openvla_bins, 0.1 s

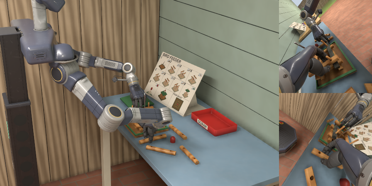R 47 238 1963, -5 87 49, -40 -46 79, 16, tips 15 30 125, 24 61 126, 7 62 125, -10 43 56, -22 41 51. L -16 94 2118, 5 94 32, -42 -28 86, 17, tips 15 -29 124, 24 -61 125, 6 -61 125, -9 -40 58, -21 -40 53. Base. Camera 1021, 1 -92 -40

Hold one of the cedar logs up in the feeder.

128 128 128 128 128 128 5 128 128 128 128 128 128 128 128 128 128 128 128 128 128 128 128 122 125 128 128 128 5 128 128 128 128 128 128 128 128 128 128 128 128 128 128 128 128 128 128
